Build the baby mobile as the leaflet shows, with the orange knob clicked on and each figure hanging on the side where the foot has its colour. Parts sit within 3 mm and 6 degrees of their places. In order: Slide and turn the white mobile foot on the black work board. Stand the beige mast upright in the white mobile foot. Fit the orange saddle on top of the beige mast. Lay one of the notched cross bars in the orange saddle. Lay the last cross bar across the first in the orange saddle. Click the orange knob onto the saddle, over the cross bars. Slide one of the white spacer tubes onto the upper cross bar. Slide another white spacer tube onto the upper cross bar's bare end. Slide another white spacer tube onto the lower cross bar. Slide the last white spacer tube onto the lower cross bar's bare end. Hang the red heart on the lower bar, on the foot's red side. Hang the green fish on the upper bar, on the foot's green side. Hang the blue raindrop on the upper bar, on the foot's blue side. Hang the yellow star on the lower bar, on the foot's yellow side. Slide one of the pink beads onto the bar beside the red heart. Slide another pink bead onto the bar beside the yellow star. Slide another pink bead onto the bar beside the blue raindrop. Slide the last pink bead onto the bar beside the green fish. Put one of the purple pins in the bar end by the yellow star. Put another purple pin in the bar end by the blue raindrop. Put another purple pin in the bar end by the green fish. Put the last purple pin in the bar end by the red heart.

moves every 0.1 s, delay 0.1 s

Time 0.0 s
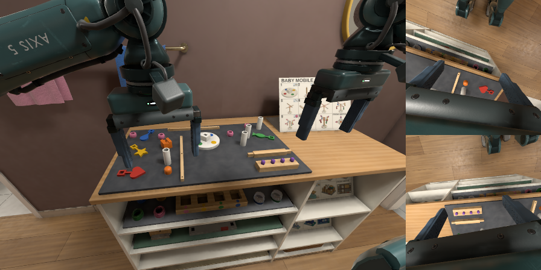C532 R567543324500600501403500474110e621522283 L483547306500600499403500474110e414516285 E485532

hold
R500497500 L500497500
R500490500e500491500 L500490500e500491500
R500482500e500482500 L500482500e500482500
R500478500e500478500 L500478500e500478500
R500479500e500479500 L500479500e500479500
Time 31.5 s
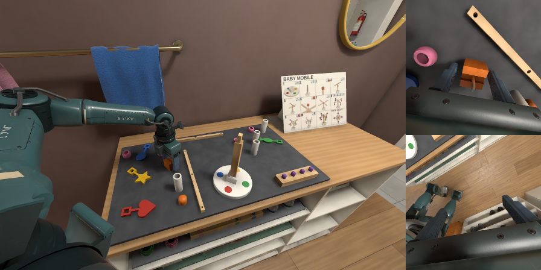C536 R608533277500600509600500503110e620501202 L469615361501600500571499429062e407537324 E528536

L500500500500500500460
L500500500500500500460
L500500500500500500460
hold
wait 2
L501490500
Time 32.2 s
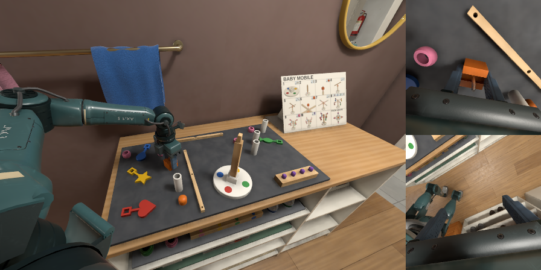C536 R608533277500600509600500503110e620501202 L469615361501600500571499429040e407537324 E528536

L502479499500501500500
L507476497499505501500
L513476495499509501500
L522470492499515502500
L529465489499521502500
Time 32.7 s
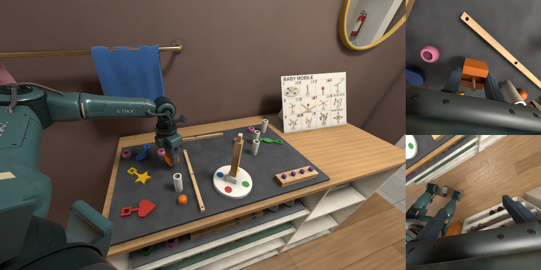C536 R608533277500600509600500503110e620501202 L472605360500600499565499424040e408535324 E528536

L535460488499525502500
L538458488499528501500
L540457489499529501500e531477511
L541458489500529500500e533476509
L544459489500529499500
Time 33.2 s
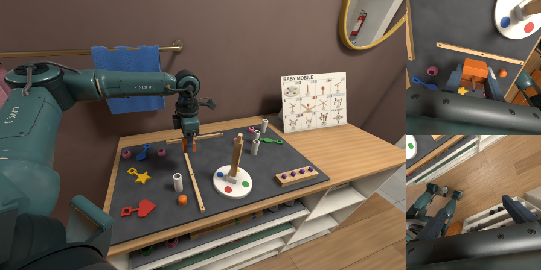C536 R608533277500600509600500503110e620501202 L491584353497600499523500403040e421525330 E528536

L544462489500529499500
L544464487500529498500
L542468486500526498500
L534476489500520498500
L525484492500515499500
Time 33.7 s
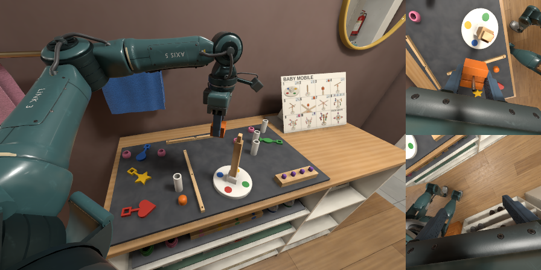C536 R608534277500600509600500503110e620501202 L515563346499600501468500405040e441515333 E528536

L513493495500508499500
L504498498
hold
hold
L507502497
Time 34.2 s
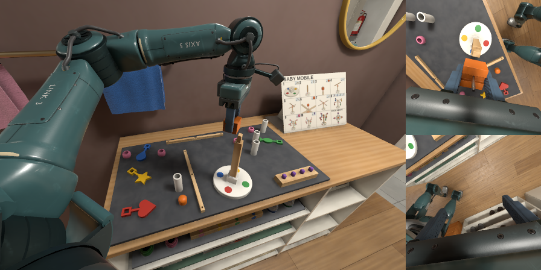C536 R608533277500600509600500503110e620501202 L522559344500600501455501411040e447514333 E528536

L514503494499499501500
L515504493
L512505494e511497499
L507507497
L502508499
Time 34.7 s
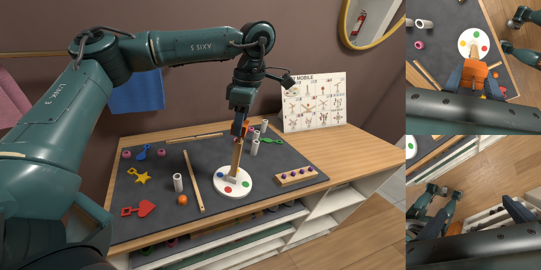C536 R608534277500600509600500503110e620501202 L527561341499600500456499410040e453513333 E528536

hold
hold
L500500500
hold
L500502500
L500509500
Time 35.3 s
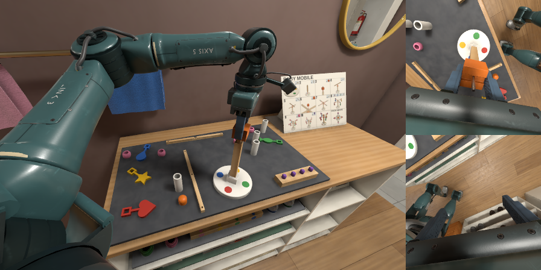C536 R608534277500600509600500503110e620501202 L528563341500600500456500410040e453514333 E528536

L500516500
L500512500
hold
hold
L500501500500500500517
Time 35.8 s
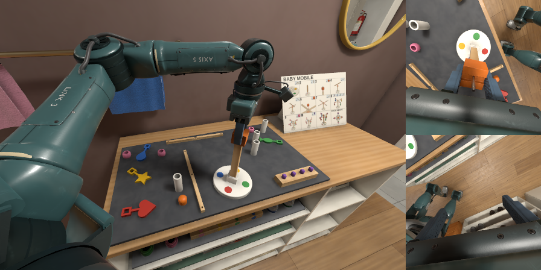C536 R608534277500600509600500503110e620501202 L528567341500600500456500410040e453516334 E528536

hold
hold
hold
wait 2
L500488500
L500476501
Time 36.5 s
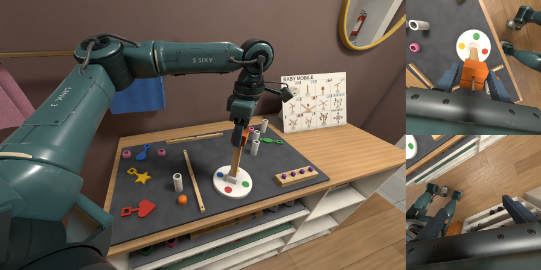C536 R608534277500600509600500503110e620501202 L528568340500600500456500410057e453516334 E528536

L498473501500499500500
L495477503500498501500
L488483509501495502500
L480491514501491503500
L470496522501486504500
